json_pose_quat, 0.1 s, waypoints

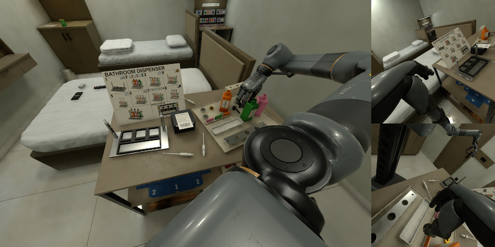R 314 -585 180, 0 2 -100, 15 99 2, 40, tips 17 18 124, 26 75 125, 6 75 125, -13 40 66. L 617 355 304, -16 -30 -94, -68 72 -11, 96, tips 17 13 122, 29 -106 123, 6 -107 125, -18 -107 121. Base. Head -38 48. Camera 113 -49 564, 53 -41 -74, -62 -79 0
{"right": {"position": [0.314, -0.585, 0.180], "rotation": [0.002, -0.075, -0.997, -0.008], "gripper": 0.040, "thumb": [0.017, 0.018, 0.124], "index": [0.026, 0.075, 0.125], "middle": [0.006, 0.075, 0.125], "ring": [-0.013, 0.040, 0.066]}, "left": {"position": [0.617, 0.355, 0.304], "rotation": [0.131, 0.355, -0.919, 0.112], "gripper": 0.096, "thumb": [0.017, 0.013, 0.122], "index": [0.029, -0.106, 0.123], "middle": [0.006, -0.107, 0.125], "ring": [-0.018, -0.107, 0.121]}, "base": [0.000, 0.000, 0.000], "head": [-0.662, 0.837]}

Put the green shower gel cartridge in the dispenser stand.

{"right": {"position": [0.310, -0.656, 0.183], "rotation": [0.000, -0.134, -0.991, -0.002], "gripper": 0.039, "middle": [0.006, 0.075, 0.124]}, "left": {"rotation": [0.131, 0.362, -0.916, 0.113]}, "head": [-0.651, 0.837]}
